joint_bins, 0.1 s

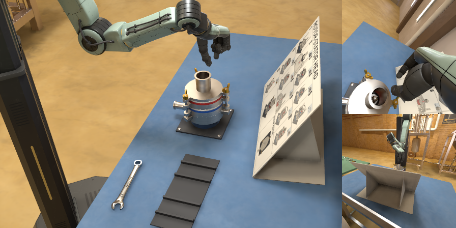R joints 39 15 100 38 -99 -61, 539 -208 256, 3 2 -100, 84 55 4, 12, tips 20 35 148, 20 78 150, 8 53 89, -13 48 80. Torso joints 840. Base. Camera 56 -1491 1110, 19 76 -62, 95 -31 -9

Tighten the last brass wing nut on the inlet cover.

130 136 114 132 122 113 26 128 128 128 128 128 128 128 128 128 128 128 128 128 128 128 128
